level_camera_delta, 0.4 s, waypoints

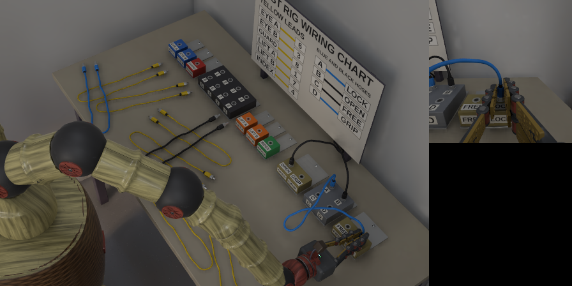R 403 1434 830, 83 13 54, 55 -3 -84, 13. Base. Camera 1502, 1 78 63, 100 -1 0

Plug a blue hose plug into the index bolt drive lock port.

R498498499500500500512 B500500500
